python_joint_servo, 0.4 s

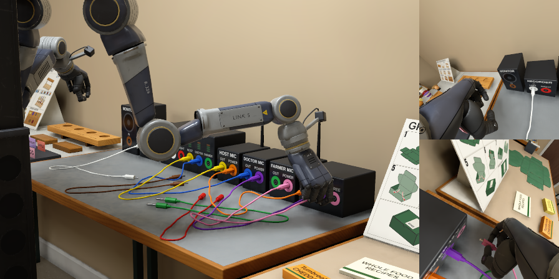R joints 46 23 -20 75 -6 -79 69, 468 -469 50, 21 29 -93, 0 -96 -29, 1, tips 19 35 106, 19 57 108, 7 45 62, -10 43 56, -22 42 51. L joints -42 -15 82 126 16 -76 17, 362 422 210, 25 -5 -97, -70 -69 -15, 12, tips 17 -28 106, 17 -66 107, 7 -44 74, -10 -40 66, -22 -39 59. Torso joints 681. Base. Camera -671 -1445 504, 63 75 -20, 77 -64 0
right.servo_j([0.811, 0.404, -0.351, 1.310, -0.102, -1.377, 1.210])
right.gripper.move(0.001)
right.move_thumb(0.019, 0.035, 0.106)
right.move_index(0.019, 0.057, 0.108)
right.move_middle(0.007, 0.045, 0.062)
right.move_ring(-0.010, 0.043, 0.056)
right.move_little(-0.022, 0.042, 0.051)
left.servo_j([-0.727, -0.256, 1.427, 2.204, 0.286, -1.329, 0.303])
left.gripper.move(0.012)
left.move_thumb(0.017, -0.028, 0.106)
left.move_index(0.017, -0.066, 0.107)
left.move_middle(0.007, -0.044, 0.074)
left.move_ring(-0.010, -0.040, 0.066)
left.move_little(-0.022, -0.039, 0.059)
torso.move(0.681)
base.move(0.000, 0.000, 0.000)

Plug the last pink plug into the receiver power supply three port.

right.servo_j([0.732, 0.504, -0.353, 1.134, -0.092, -1.311, 1.286])
right.gripper.move(0.000)
right.move_thumb(0.022, 0.060, 0.089)
right.move_index(0.024, 0.033, 0.089)
right.move_middle(0.007, 0.044, 0.063)
right.move_ring(-0.011, 0.043, 0.056)
right.move_little(-0.021, 0.041, 0.052)
left.servo_j([-0.723, -0.258, 1.425, 2.205, 0.288, -1.329, 0.303])
left.move_little(-0.021, -0.039, 0.059)
